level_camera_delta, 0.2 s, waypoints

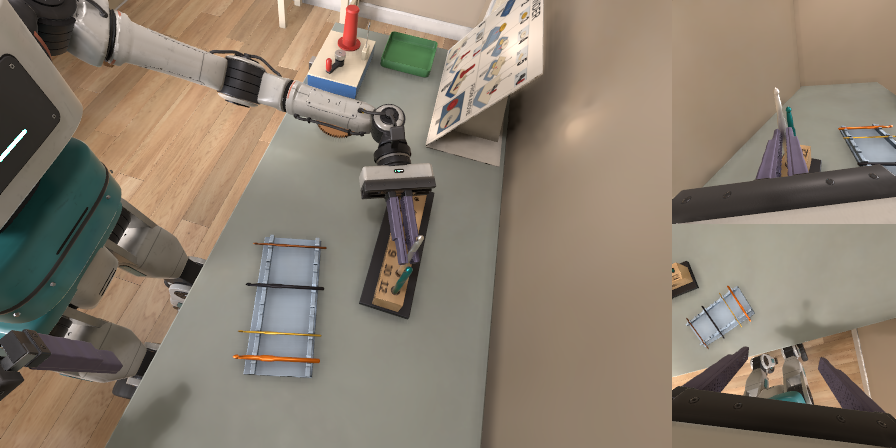R -266 424 5, 6 99 8, -67 10 -73, 128. L 162 552 250, 12 24 -96, -99 0 -12, 9. Base. Camera 678, 6 87 49, 100 -7 0

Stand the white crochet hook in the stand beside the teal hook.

R500500500 L500506500500500500491 B500500500
